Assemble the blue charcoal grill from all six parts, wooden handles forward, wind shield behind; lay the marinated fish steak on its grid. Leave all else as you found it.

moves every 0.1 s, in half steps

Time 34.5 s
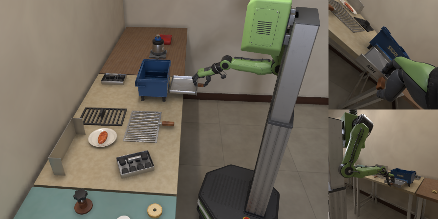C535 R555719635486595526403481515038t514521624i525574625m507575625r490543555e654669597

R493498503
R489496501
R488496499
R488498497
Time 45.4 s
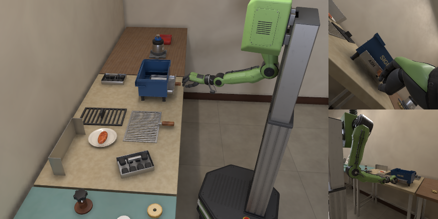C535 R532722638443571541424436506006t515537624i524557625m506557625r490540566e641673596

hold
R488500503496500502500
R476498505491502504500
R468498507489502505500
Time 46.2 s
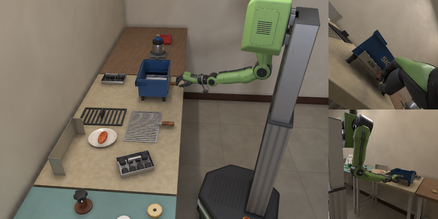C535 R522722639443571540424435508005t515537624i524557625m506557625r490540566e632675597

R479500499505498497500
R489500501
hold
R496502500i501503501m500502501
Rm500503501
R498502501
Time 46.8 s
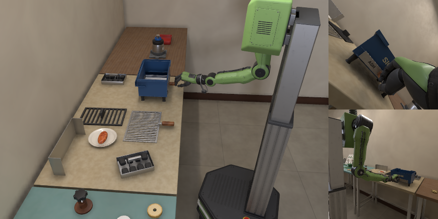C535 R520722639443571541424435507004t515537624i523555625m506556625r490540566e630675597

R503500501497500499500i501504501
R510498502494502501500i500504501m501503501
R520490504489502501500i500504501m501503501
R526480503488502499500i500501501m500500501
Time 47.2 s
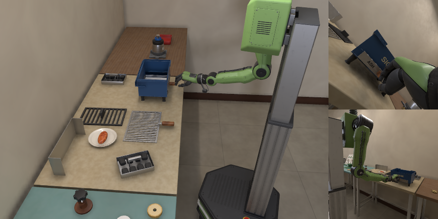C535 R522721639443573538424436510008t515537624i524559626m507559626r490540566e632675597

R522466500490502494500i500498500m500499500
R520456499494500487500t500495500i500502499m500503499
R526448499498498481500t500486500i500512499m500512499
R538450502498498481500t500486500i500514500m500513500
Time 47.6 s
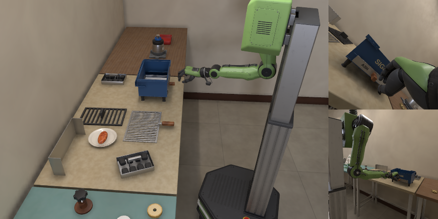C535 R528713639450579535419443513017t515531624i524563625m507563625r490540566e639674597

R561474513497500488500
R582502523496498495500i500503500
R591522528494498501500
R586526528493496503500
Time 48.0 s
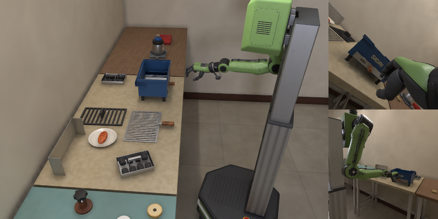C535 R543711643454583531416448514035t515522624i524572625m507572625r490540566e654669604

R571524524494494501500
R552518515496494500500
R528510507
hold
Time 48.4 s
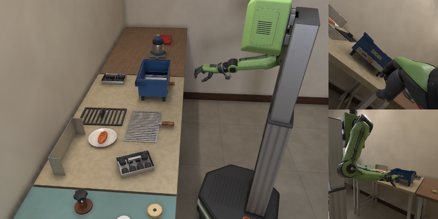C535 R555715647452583527416447513035t515522624i524572625m507572625r490540566e665663613

hold
hold
hold
R500500500
Rt500496501i500505501m500502500r500500501
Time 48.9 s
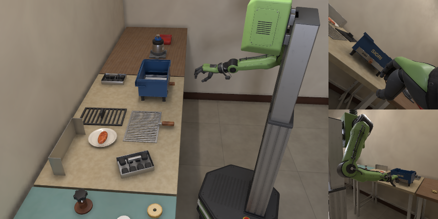C535 R555715647452583527416447513035t515522624i524572625m507572625r490540566e665663613

Rt500486502i499516502m499511501r500498513
Rt500475501i498525501m498522502r499507537
Rt500473498i497523498m498528500r497544552
Rt500481496i498516496m498522498r498561539
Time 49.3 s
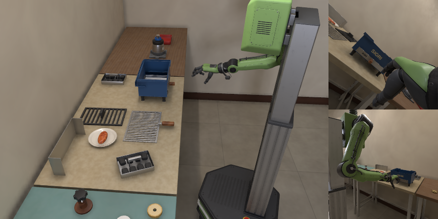C535 R555715647452583527416447513084t515497626i522598627m505594627r489551608e665663613

Rm499512498r499550514
Rt500496499r500526500
Rr500512498
hold
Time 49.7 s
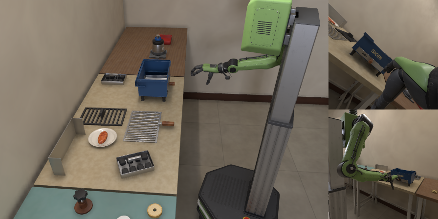C535 R555715647452583527416447513096t515487623i521601626m504606625r487604622e665663613

hold
B500500502
B500500511
B500500524
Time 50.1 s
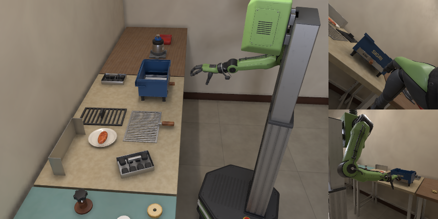C535 R554715646451583526416447511096t515488623i521601626m504606625r487607622e664663614

B500500538
R497500499 B500500549
B501500559
B501500568
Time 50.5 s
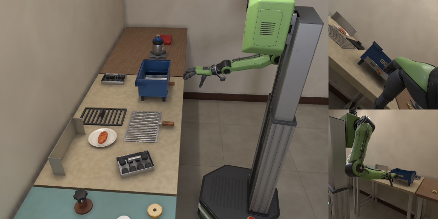C535 R541715634448583518415447498096t515488623i521601626m504606625r487607622e656663619

R499500498 B501500574
B500500578
B500500579
B500500577
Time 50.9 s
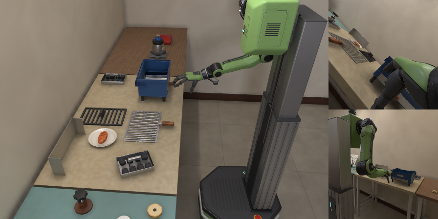C535 R526715614445583506418447479096t515488623i521601626m504606625r487607622e642663625

B501500574
B501500568
B501500560
B500500549
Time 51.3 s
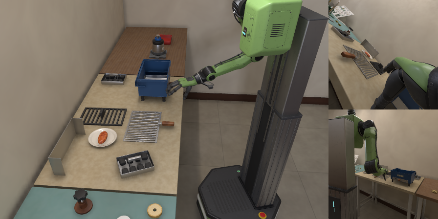C535 R516715594445584496423448464096t515488623i521601626m504606625r487607622e628663628

B500500538
B500500526
R501500502 B501500512
B505500507
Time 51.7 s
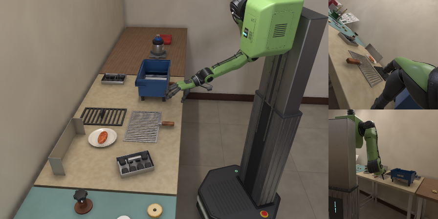C535 R514715588446583492425447459096t515488623i521601626m504606625r487607622e622663628

B515500514
B527501528
R494502496499500498500 B539501541
B549502551
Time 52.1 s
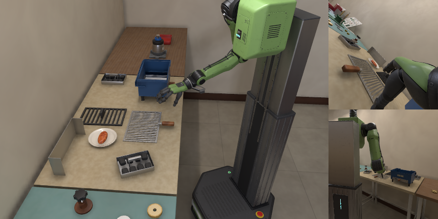C535 R500715575446583487429447453096t515488623i521601626m504606625r487607622e607663625

B557503559
B562504566
B566504567
B566504567
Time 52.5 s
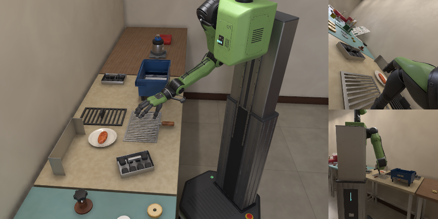C535 R474715542450584477439447440096t515488623i521601626m504606625r487607622e571663612

B565504566
B561504563
B554503554
B545502545
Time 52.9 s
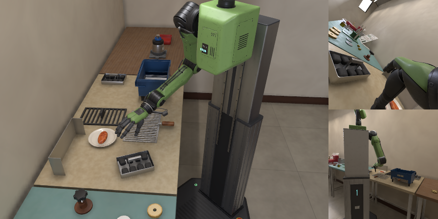C535 R456716507455584469451448431096t515488623i521601626m504606625r487607622e538663593

B534502534
B522501523
B510501509
R503498505
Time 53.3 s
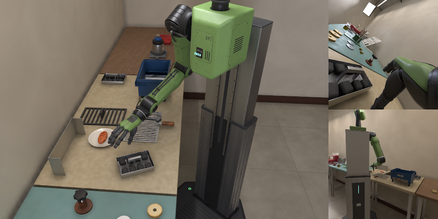C535 R452715495457584466455448428096t515488623i521601626m504606625r487607622e526663583

hold
hold
hold
hold
